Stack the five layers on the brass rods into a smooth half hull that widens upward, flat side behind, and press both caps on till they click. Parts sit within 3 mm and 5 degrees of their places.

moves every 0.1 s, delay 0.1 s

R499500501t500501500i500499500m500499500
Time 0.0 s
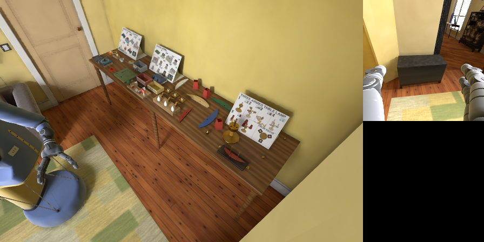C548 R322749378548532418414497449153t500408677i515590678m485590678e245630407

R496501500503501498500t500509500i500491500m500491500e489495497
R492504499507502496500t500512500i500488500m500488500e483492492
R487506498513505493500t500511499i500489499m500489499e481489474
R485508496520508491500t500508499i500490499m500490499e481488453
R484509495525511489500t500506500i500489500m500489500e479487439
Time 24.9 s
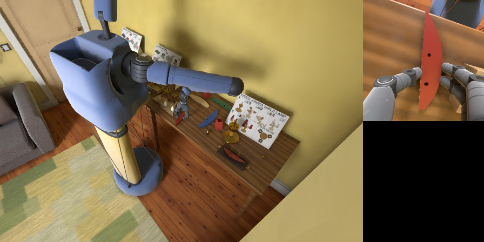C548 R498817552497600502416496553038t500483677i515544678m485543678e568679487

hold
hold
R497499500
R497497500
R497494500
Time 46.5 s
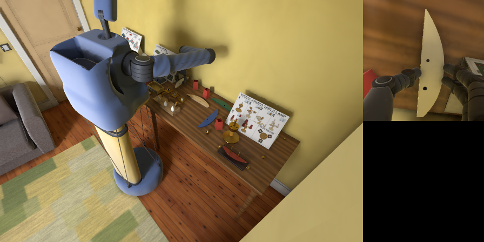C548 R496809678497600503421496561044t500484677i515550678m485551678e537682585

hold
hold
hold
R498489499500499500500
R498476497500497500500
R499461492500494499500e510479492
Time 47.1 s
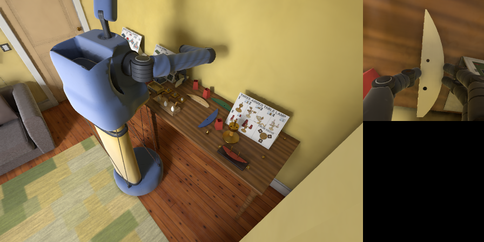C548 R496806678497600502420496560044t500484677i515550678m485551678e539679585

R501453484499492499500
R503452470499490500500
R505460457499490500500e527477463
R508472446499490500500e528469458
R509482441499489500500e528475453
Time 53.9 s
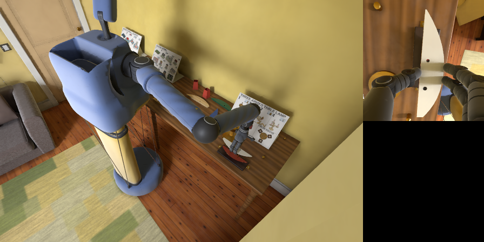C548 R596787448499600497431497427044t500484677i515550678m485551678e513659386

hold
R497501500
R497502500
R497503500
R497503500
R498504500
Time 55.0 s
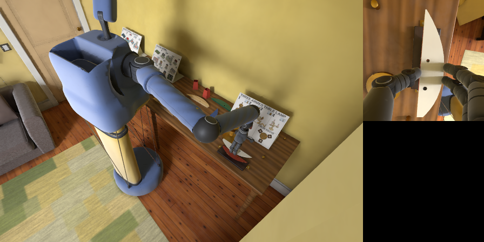C548 R596790448499600497431497427044t500484677i515550678m485551678e514659386

hold
Rt500496500i500501500m500499500
Rt500494500m500499499
Rt500494499i500501499
Rt500497499i500500499
R497501501t500503500
Rt500505500i500500501
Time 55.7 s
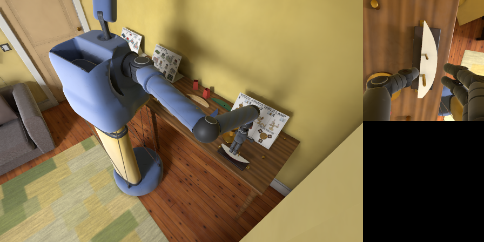C548 R596789448499600497431497427050t500478676i515551677m485550677e514659386

Rt500505500
Rm500501501
Ri500499500
Rt500501500
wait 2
R498509500
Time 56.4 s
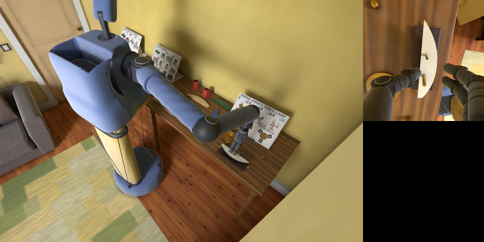C548 R596790448499600497431497427044t500484676i515551678m485551678e514659386

R498519500
R497526501e531507524
R497527501e529508524
R498525500
R497521500
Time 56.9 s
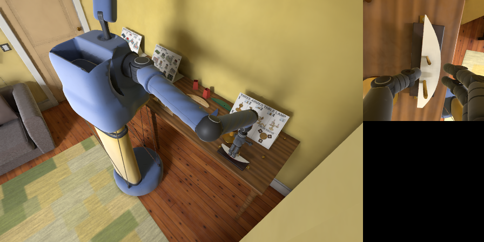C548 R597802448498600497431496427044t500484676i515551678m485551678e518660389

R496516500
R496511500500501500500
Rm500499499
R497503501t500503500m500497499
Rt500504499i500497499m500495499
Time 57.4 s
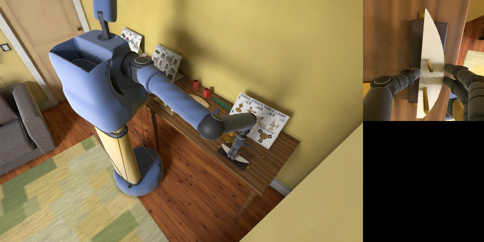C548 R596806448499600496431496428047t500483677i515552678m485552678e520660391

Rt500506499m500494500
Rt500492500i500505500m500503500
Rt500485499i500511501m500509500
Rt500488497i500514500m500514499
Rt500492499i500505500m500508500
Rt500500501i500498499m500500501
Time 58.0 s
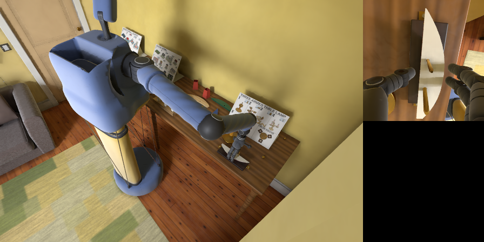C548 R596807448499600496431497428071t500470675i515563678m485563677e520660391

Rt500503501i500496500m500496501
Ri500497500
Rt500503500m500498500
hold
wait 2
R497489500t500480500i500487500m500487500
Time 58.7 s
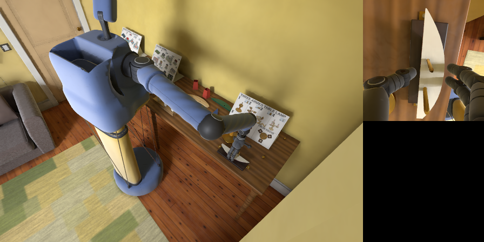C548 R596806448499600496431497428063t500474677i515559678m485559678e520660391

R497475501t500470500i500496500m500496500e511502510
R495460504500501500500t500471500i500502500m500502500e507502506
R490454509500504500500e507503505
R478463523500510501500e511502509
R467480536500516501500i500502500e518504514
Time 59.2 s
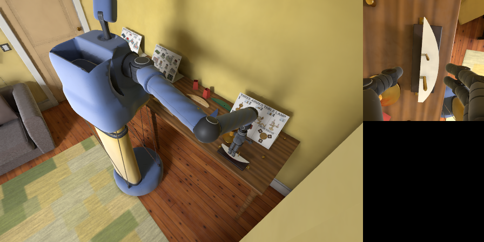C548 R594790450500600497428498431093t500442677i515557678m485557678e513660385

R462492543500520500500e521506516
R461497543500522500500e521505516
R461498542501523500500e523505518
R462497540501524501500e525504520
R463498538501525501500e526504521
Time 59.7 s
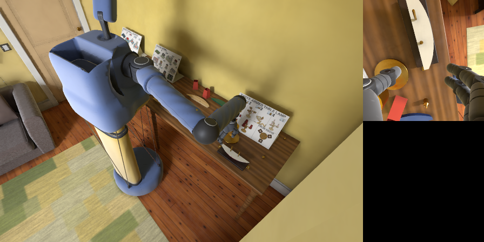C548 R576786471500600497408499462095t500441677i515558678m485558678e515662387

R464498537501526500500e525503520
R466498537501526500500e527504523
R468498537501527500500e529502525
R470499538501528500500e532501529
R472500539501528501500e534500532
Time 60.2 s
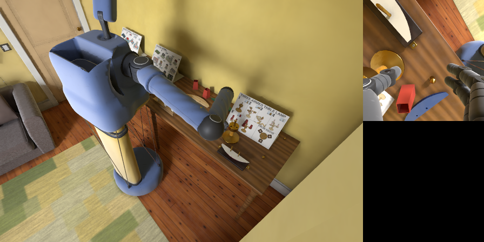C548 R559785490501600498400501509095t500441677i515558678m485558678e524663395

R478500541501528501500e536501536
R482500543500528500500
R485502544500528500500
R489502545501528500500
R494503544501529500500
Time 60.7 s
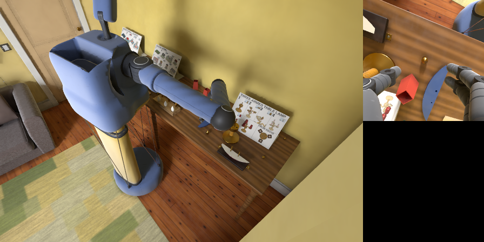C548 R550785512501600499417502556095t500441677i515558678m485558678e541663413

R499503543501529500500
R503504543501529500500
R506505543501529500500
R509506542501528500500
R512506542501528500500e524499547
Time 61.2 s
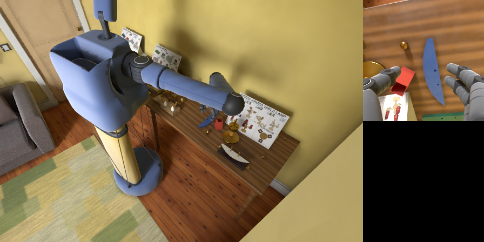C548 R552787534501600499456501590095t500441677i515558678m485558678e555662436

R515505541501528499500e521500545
R517505541501528499500e519501546
R519507540501527500500e517502545
R521506540501527500500
R523507539501527499500
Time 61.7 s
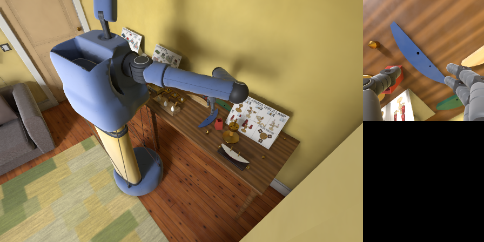C548 R562791556501600500505500600095t500441677i515558678m485558678e564661458

R524508540501526499500
R527508540502525499500
R529508539502525499500e509509545
R530508539501524499500e508509548
R531507540501522499500e507510551
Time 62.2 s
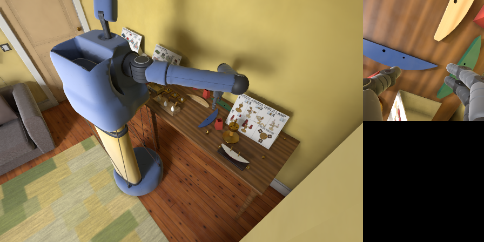C548 R577795576502600501550498587095t500441677i515558678m485558678e568663478

R531508540501520500500e505513551
R529508536501517499500e503516547
R523506529501513499500e501514540
R515504520501509499500e500513532
R507501510e500511523
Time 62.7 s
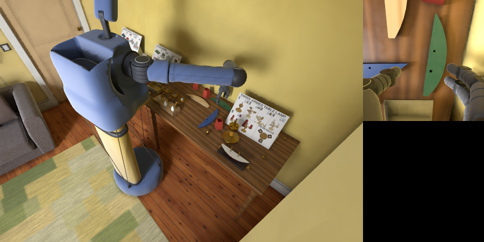C548 R592799595502600501574498567095t500441677i515558678m485558678e570665495

Re500510517
hold
hold
hold
R498500501
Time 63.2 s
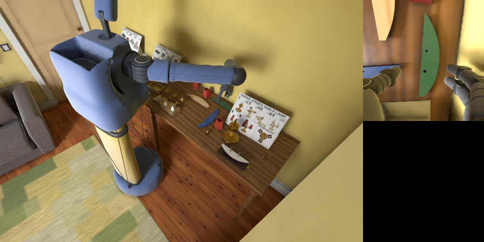C548 R593799596503600502575497566095t500441677i515558678m485558678e570666496

hold
hold
hold
R502508501t500509500i500492500m500492500
R506518503t500512500i500488500m500488500
R508528505500501500500t500511500i500488500m500488500
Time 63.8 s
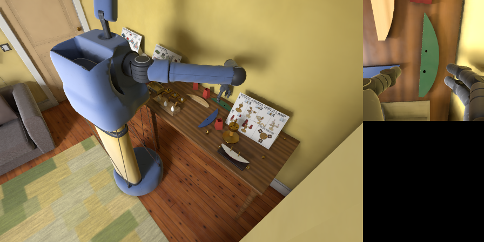C548 R595801597503600502575497566087t500445677i515554678m485554678e570667498

R507532505t500502500i500498500m500498500
R505528503t500513498i500490499m500490499
R501520501t500502500i500498500m500498500
R499514500t500514498i500488499m500488499
R498512499t500497500i500501500m500501500e498515522
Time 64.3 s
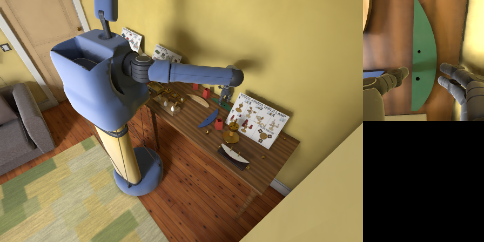C548 R598815599502600502576497565063t500458676i515543678m485543678e569674503

R498507499i500501500
R498502500t500494501
hold
hold
Rt500504500i500496500m500496500
